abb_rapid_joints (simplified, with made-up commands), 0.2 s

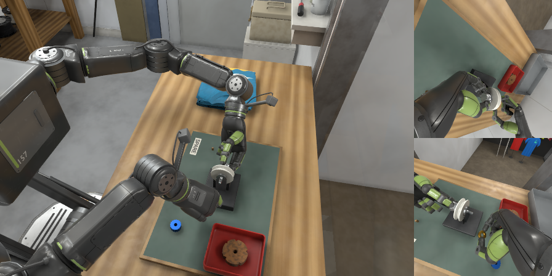R joints 90 26 -80 88 -105 72 -104, 551 -7 71, -21 39 -89, 97 -4 -25, 7, tips 18 31 107, 18 62 108, 6 44 66, -10 42 58, -22 41 53. L joints 85 36 -84 60 134 -70 82, 594 95 95, -22 -97 -6, -34 2 94, 15, tips 15 -33 123, 23 -62 125, 6 -62 125, -10 -43 56, -22 -42 51. Torso joints 240. Base. Camera 664 -398 742, -16 65 -74, 97 25 1
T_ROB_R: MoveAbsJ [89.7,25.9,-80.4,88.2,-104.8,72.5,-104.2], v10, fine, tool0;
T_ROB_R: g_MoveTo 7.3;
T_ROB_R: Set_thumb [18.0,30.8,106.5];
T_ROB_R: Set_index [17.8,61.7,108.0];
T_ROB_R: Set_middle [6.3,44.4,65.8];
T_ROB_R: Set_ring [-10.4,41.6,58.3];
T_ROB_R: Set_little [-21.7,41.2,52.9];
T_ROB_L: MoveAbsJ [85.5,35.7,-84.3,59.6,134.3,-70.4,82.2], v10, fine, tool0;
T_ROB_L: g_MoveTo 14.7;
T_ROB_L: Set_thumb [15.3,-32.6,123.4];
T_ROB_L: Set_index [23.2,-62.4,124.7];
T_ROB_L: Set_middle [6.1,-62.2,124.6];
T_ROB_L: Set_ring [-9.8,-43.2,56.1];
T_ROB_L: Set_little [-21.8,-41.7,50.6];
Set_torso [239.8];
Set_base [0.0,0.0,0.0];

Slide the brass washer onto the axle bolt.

T_ROB_R: MoveAbsJ [86.6,25.8,-75.9,81.3,-97.8,70.0,-100.8], v150, fine, tool0;
T_ROB_R: g_MoveTo 3.6;
T_ROB_R: Set_thumb [18.1,32.8,105.2];
T_ROB_R: Set_index [19.0,57.4,106.3];
T_ROB_R: Set_middle [6.3,44.4,65.7];
T_ROB_R: Set_ring [-10.6,41.9,58.1];
T_ROB_R: Set_little [-21.2,41.2,52.8];
T_ROB_L: MoveAbsJ [85.5,35.8,-84.2,59.7,134.3,-70.3,82.2], v10, fine, tool0;
T_ROB_L: g_MoveTo 0.1;
T_ROB_L: Set_thumb [16.9,-48.6,117.6];
T_ROB_L: Set_index [21.6,-53.3,121.7];
T_ROB_L: Set_middle [5.9,-53.7,121.1];
T_ROB_L: Set_ring [-10.0,-43.0,56.0];
T_ROB_L: Set_little [-21.3,-41.3,50.8];
